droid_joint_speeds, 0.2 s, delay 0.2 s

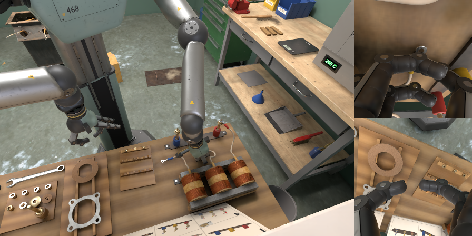R joints 77 47 -113 138 -74 -29 90, 282 -202 156, 0 0 -100, 3 100 0, 17, tips 0 -18 129, 23 101 131, 0 16 130, -23 103 129. L joints 68 -2 -122 45 -66 -8 123, 559 129 1, 4 31 -95, -93 37 8, 17, tips 0 19 129, 23 22 97, 0 -17 129, -23 22 97. Torso joints 895. Base. Camera 778 -255 762, -45 46 -77, 69 72 3

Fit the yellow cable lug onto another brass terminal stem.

[0.00, 0.00, 0.00, -0.01, 0.00, 0.01, -0.01, 0.86, 0.000, 0.000, 0.000, 0.000, 0.000, 0.000, 0.000, 0.000, 0.000, 0.000, 0.000, 0.000, 0.00, -0.01, 0.00, -0.02, 0.00, 0.01, -0.01, 0.98, 0.000, -0.051, 0.002, 0.000, 0.000, 0.000, 0.000, 0.016, 0.002, 0.000, 0.000, 0.000, 0.000, 0.000, 0.000, 0.00]
